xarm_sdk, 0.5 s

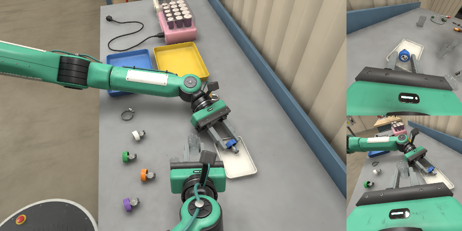R 699 -97 112, 23 93 -30, 97 -24 0, 27. L 820 -42 23, 29 -90 -32, -95 -31 1, 37. Camera 591 -436 619, 12 67 -73, 97 -24 -6
right.set_servo_cartesian([698.5, -96.7, 112.5, -179.7, -72.5, 75.9])
right.set_gripper_position(206)
left.set_servo_cartesian([820.1, -42.2, 22.8, 178.5, -71.5, -70.4])
left.set_gripper_position(287)

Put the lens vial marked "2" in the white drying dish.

right.set_servo_cartesian([789.8, -115.2, 90.1, -180.6, -70.4, 73.2])
right.set_gripper_position(105)
left.set_servo_cartesian([815.6, -26.8, 35.0, 179.0, -71.5, -70.9])
left.set_gripper_position(324)
